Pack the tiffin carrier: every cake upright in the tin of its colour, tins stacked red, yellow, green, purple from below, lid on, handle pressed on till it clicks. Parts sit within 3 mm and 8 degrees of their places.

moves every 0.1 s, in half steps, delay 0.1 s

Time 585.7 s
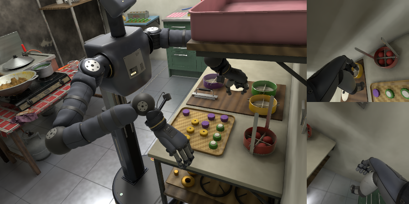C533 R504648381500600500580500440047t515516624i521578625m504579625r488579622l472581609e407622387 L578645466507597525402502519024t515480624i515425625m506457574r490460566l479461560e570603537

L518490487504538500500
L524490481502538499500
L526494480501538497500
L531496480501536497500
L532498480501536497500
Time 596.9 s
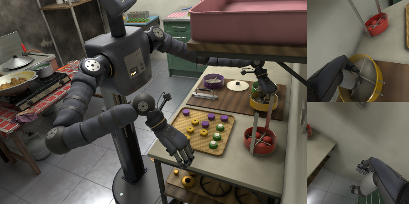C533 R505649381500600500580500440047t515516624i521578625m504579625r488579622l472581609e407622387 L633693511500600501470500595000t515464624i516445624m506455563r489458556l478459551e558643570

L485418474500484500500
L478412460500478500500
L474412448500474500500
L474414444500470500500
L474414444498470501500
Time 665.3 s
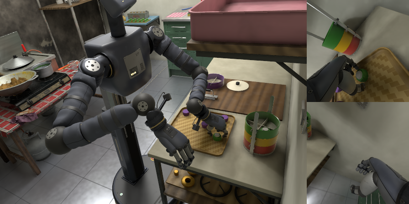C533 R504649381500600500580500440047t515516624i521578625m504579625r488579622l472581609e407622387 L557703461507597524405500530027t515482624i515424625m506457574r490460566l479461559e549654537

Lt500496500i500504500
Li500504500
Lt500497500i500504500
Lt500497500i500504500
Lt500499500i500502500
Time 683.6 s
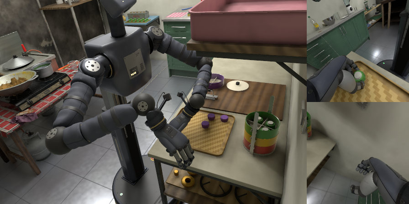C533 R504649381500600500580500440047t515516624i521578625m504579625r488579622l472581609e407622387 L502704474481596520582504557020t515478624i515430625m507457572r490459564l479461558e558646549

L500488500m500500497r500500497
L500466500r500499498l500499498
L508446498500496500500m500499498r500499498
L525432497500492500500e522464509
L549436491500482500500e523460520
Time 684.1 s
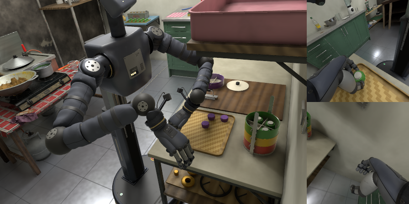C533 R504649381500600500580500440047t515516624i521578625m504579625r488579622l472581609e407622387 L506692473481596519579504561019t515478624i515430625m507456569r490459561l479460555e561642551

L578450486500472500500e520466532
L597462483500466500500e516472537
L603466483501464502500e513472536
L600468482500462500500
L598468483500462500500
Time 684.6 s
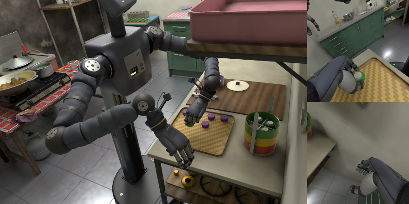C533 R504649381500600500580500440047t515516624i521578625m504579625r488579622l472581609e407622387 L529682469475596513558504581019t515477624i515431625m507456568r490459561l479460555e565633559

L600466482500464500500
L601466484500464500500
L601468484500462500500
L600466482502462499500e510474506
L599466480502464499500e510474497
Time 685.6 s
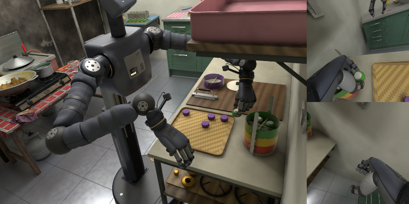C533 R504648381500600500580500440047t515516624i521578625m504579625r488579622l472581609e407622387 L583666453472596496498504600018t515477624i515431625m507456568r490459561l479460555e569623554

L557494434501492497500
L537498448
L518500469
L505500488
hold
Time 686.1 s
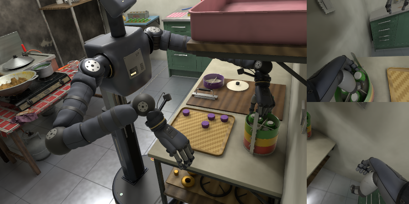C533 R504649381500600500580500440047t515516624i521578625m504579625r488579622l472581609e407622387 L591665443472596496496503600018t515477624i515431625m507456568r490459561l479460555e568621539

hold
hold
L499500498
L500502500
L503518501
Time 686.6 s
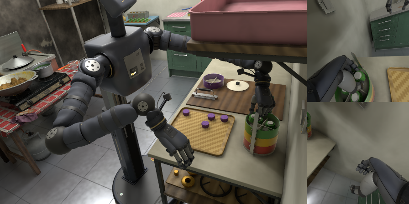C533 R504649381500600500580500440047t515516624i521578625m504579625r488579622l472581609e407622387 L591665443473596496496503600018t515477624i515431625m507456568r490459561l479460555e568621539

L504538503498500501500
L501550502
L500550500
L500540500
L500526500
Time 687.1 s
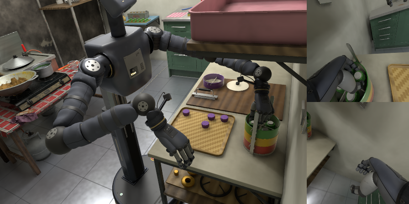C533 R504649381500600500580500440047t515516624i521578625m504579625r488579622l472581609e407622387 L591677443472596495496504600018t515477624i515431625m507456568r490459561l479460555e566627537

L500512500
hold
hold
Lt500497500i501503500
Lt500499500i500501500
Lt500501500i500499500
Lt500502500i500498500
Lt500503500i500497500
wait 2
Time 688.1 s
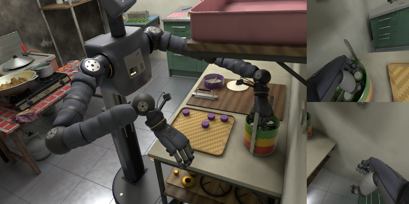C533 R504649381500600500580500440047t515516624i521578625m504579625r488579622l472581609e407622387 L591678443472596495496504600022t515479624i515428625m507456568r490459561l479460555e565628537

hold
L500498500
L500484500
L500466500t500499500e509480509
L500450500t501500500i500499500m500500503r500500502l500500502e511470513
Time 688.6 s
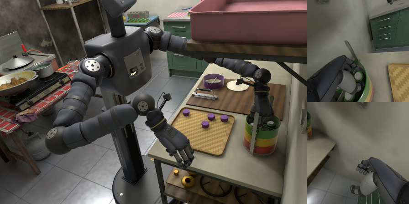C533 R504649381500600500580500440047t515516624i521578625m504579625r488579622l472581609e407622387 L591675443473596495496504600023t515480624i515428625m507456568r490459561l479460555e566626538

L501442502t501500500m500500504r500501503
L498450501t500501500i500499500m500500504
L498468501m500500503r500501503l500500502
L500482500r500500502
Lr500500502
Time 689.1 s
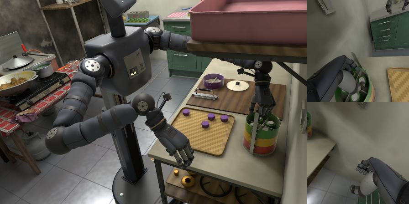C533 R504649381500600500580500440047t515516624i521578625m504579625r488579622l472581609e407622387 L591664443473596495496504600024t515480624i515426625m507456574r490460565l478460558e568621539

Ll500501501
hold
Ll501501501
Le495516498
Le490530494
Le486536489
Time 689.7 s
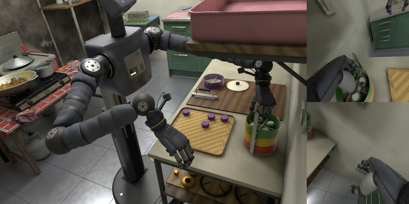C533 R504649381500600500580500440047t515516624i521578625m504579625r488579622l472581609e407622387 L591664443473596495496504600024t515480624i515426625m507456574r490460566l479461560e567624538

Le484536486
Le484534486
Le482534482
Le482530482
Le481528480
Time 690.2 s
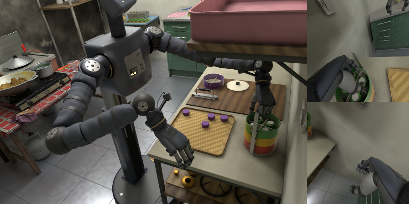C533 R504649381500600500580500440047t515516624i521578625m504579625r488579622l472581609e407622387 L591664443472596495495504600024t515480624i515426625m507456574r490460566l479461560e562633534

Le479528479
hold
hold
hold
L499478512
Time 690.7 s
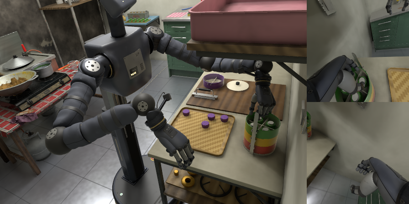C533 R504649381500600500580500440047t515516624i521578625m504579625r488579622l472581609e407622387 L591664443472596495495504600024t515480624i515426625m507456574r490460566l479461560e560636531

L501458529
L500464563
L498486595
L499500614
L498504617500500500500
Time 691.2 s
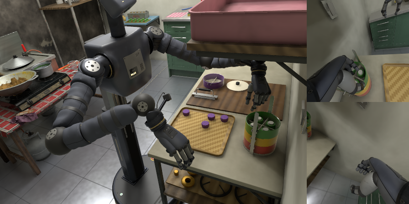C533 R504649381500600500580500440047t515516624i521578625m504579625r488579622l472581609e407622387 L591658462473596495495504600024t515480624i515426625m507456574r490460566l479461560e562640549

L496508614
L494512610501498497500
L494518610502496495500
L495522612502496495500
L495526612502496495500
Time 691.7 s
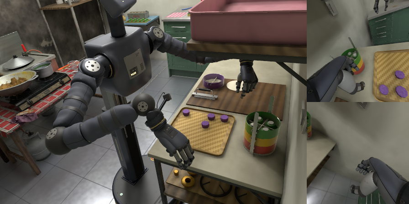C533 R504649381500600500580500440047t515516624i521578625m504579625r488579622l472581609e407622387 L589663495478597495492504600024t515480624i515426625m507456574r490460566l479461560e556644577

L492528611502496495500
L491526609504496494500
L492526606504496494500
L493528608504496494500e447472591
L491528609504496494500e441470587
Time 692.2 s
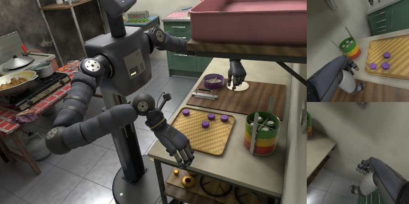C533 R504649381500600500580500440047t515516624i521578625m504579625r488579622l472581609e407622387 L587670522483599496489502599024t515480624i515426625m507456574r490460566l479461560e543639605

L491528609504496494500e436474578
L491528609504496494500e434490561
L491528609504496494500
L492530611504496494500
L493530613504496494500
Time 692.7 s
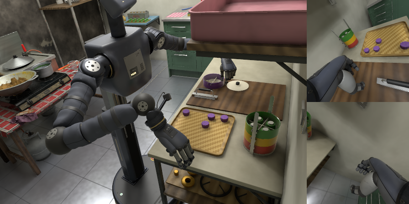C533 R504649381500600500580500440047t515516624i521578625m504579625r488579622l472581609e407622387 L585677551491600497485502599024t515480624i515426625m507456574r490460566l479461560e525638620

L493530613504496494500
L492530611504496494500
L491532609504496494500
L491532607504496494500
L491528603504496494500
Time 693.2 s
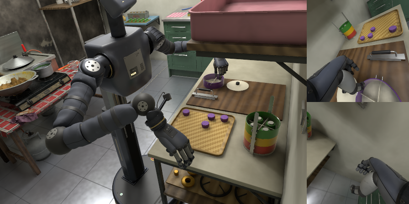C533 R504649381500600500580500440047t515516624i521578625m504579625r488579622l472581609e407622387 L584684581498600499481501598024t515480624i515426625m507456574r490460566l479461560e508643624

L493522581503496496500
L496516555502496499500
L498508528502498499500
Le497494504
hold
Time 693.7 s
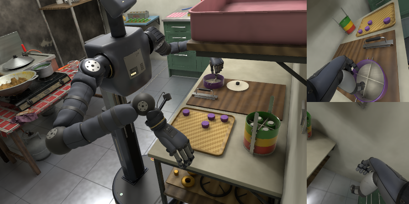C533 R504649381500600500580500440047t515516624i521578625m504579625r488579622l472581609e407622387 L583688594500600500479500598024t515480624i515426625m507456574r490460566l479461560e503643625

hold
hold
hold
L500518500t500495500i500505500
L499538498
L497550499i500505500
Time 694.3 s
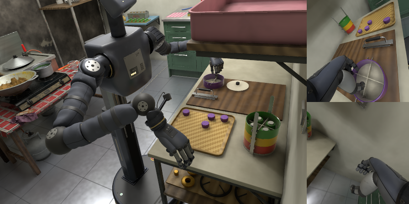C533 R504649381500600500580500440047t515516624i521578625m504579625r488579622l472581609e407622387 L583691593500600500479500598019t515477624i515430625m507456574r490460566l479461560e503644624

L498552501t500496500i500504500
L498546501500498500500t500498500r500500499l500500499
L498536501t500497499i500504499m500500498r500500497l500500498
L498520501t500499500i500502500m499500500r499500500l500499500
Lt500497499i500504499m499500499r500500499l500500499
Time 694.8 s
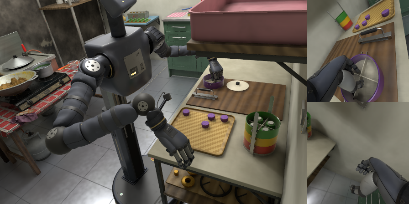C533 R504649381500600500580500440047t515516624i521578625m504579625r488579622l472581609e407622387 L582702594500600500478500598012t515473624i515435625m507456573r490460564l479461559e503648622

Lt500500501i500501500m500500501r500500501l500500501
Li500498500m500500501r500500501
Lt500499501i500502501
Lt500495500m500500501
Lt500494500i500504500
Lt500494500i501507500
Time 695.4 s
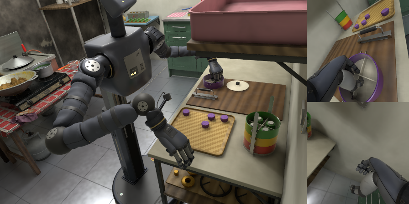C533 R504649381500600500580500440047t515516624i521578625m504579625r488579622l472581609e407622387 L582702594500600500478500598007t515469625i515437626m506456574r490460566l479461559e503648622

Lt499500500
Li500506500
Lt499496499i500504499
Lt501489497i501508497m500500498r500500499l500500499
Lt502483495i502511495m500500497r500500497l501500497
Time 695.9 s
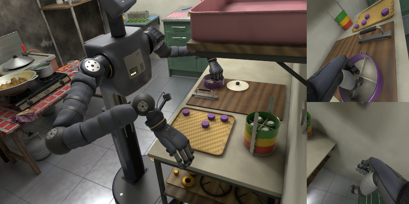C533 R504649381500600500580500440047t515516624i521578625m504579625r488579622l472581609e407622387 L582702594500600500478500598000t516466624i516444625m506456573r490460565l478461559e503648622

Lt501487496m500500497
Lt500493498i501505498m500500497r500500497
Lt500495499i501504499m500500497r500500497l501500498
L499496498m500500497l500500498
L500476496m500500497r500500497l500500498
L502454486m500500497r500499498l500499498
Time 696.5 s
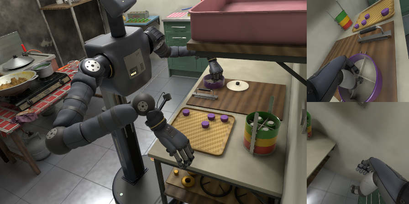C533 R504649381500600500580500440047t515516624i521578625m504579625r488579622l472581609e407622387 L582700593500600500478500598000t515464624i516443625m506456568r490460561l479461555e502647622

L507440456500502500500
L509436424500504500500i501506498m500500498r500499499
L512436407500504500500t501493498i501507498m500499498r500499498l500499499e535482503
L512440403500504500500t501492497i501509497m500499498l500499498
L512444403498504501500t501490496i501510496m500499498
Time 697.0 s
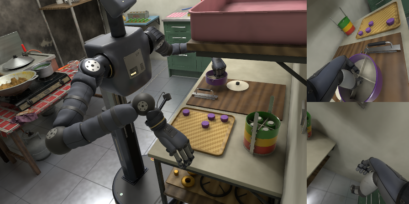C533 R504649381500600500580500440047t515516624i521578625m504579625r488579622l472581609e407622387 L585684574500600501481499598000t516464624i517444625m507455565r490459558l478459553e510643623

L511448401498504501500t501489496i501511496r500499498
L512452398497504499500t502488496i502512495l500499499
L514454397499506498500m500500499
L513456395r499499499
L513456395498504501500i502511496
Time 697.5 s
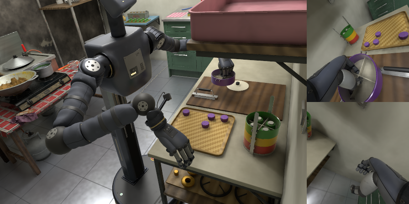C533 R504649381500600500580500440047t515516624i521578625m504579625r488579622l472581609e407622387 L588673550500600501485499599000t516464624i516445625m507455563r490458556l478458551e528636620

L511458405498504501500
L511460414497504499500
L511464419497504499500
L511464419e551524437
L512464416497502499500e547544423
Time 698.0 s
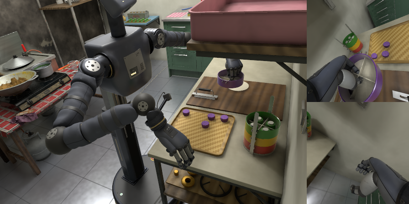C533 R504649381500600500580500440047t515516624i521578625m504579625r488579622l472581609e407622387 L591661523500600501489499599000t516464624i517444625m507455563r490457556l478458551e545630609

L512460407497504499500
L513456400500506500500
L512452394500506500500
L512452394499504498500
L511454396499504498500
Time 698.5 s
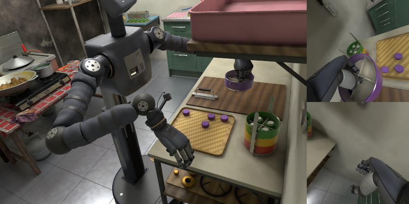C533 R504649381500600500580500440047t515516624i521578625m504579625r488579622l472581609e407622387 L595650496499600500493500600000t516464624i517444625m507455563r490457556l478458551e559636581

L512454398499504498500
L513458395499504498500
L512466394498504501500
L511478392498506501500
L513490391
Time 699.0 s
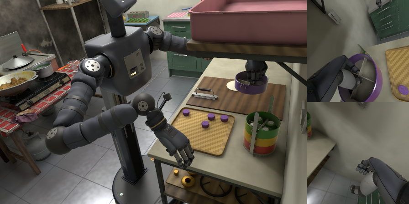C533 R504649381500600500580500440047t515516624i521578625m504579625r488579622l472581609e407622387 L599641468499600500497500600000t516464624i517444625m507455563r490457556l478458551e566630552

L513498391499504498500
L514500397499504498500
L511500419499504498500
L507502445
L503500474
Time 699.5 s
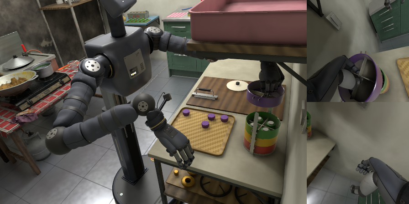C533 R504649381500600500580500440047t515516624i521578625m504579625r488579622l472581609e407622387 L602641444499600501501499600000t516464624i517444625m507455563r490457556l478458551e565621528

L502500495
hold
hold
L497516504495500498500
L494536505491498495500
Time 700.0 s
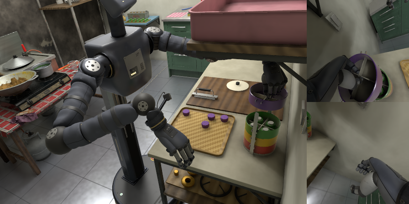C533 R504649381500600500580500440047t515516624i521578625m504579625r488579622l472581609e407622387 L602641443500600500501500600000t516464624i517444625m507455563r490457556l478458551e564623529

L496550504
L499552503
L498546501498500501500
L497538499
L499542498
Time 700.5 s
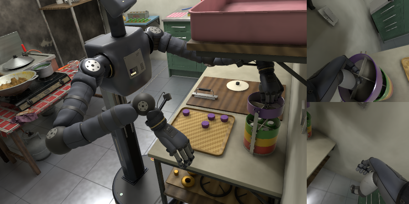C533 R504649381500600500580500440047t515516624i521578625m504579625r488579622l472581609e407622387 L601655443501600496500504600000t516464624i517444625m507455563r490457556l478458551e563631533

L500550500
L499550503
L501540502
L500530500
L499520498
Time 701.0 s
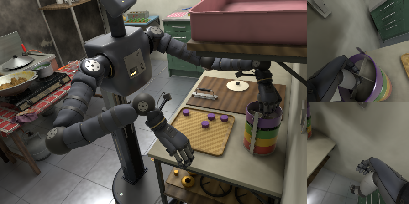C533 R504649381500600500580500440047t515516624i521578625m504579625r488579622l472581609e407622387 L602666444501600496500504600000t516464624i517444625m507455563r490457556l478458551e560636533

L497510499
hold
hold
L501500502
Lt502491498i501509497
Lt500497499i500503499
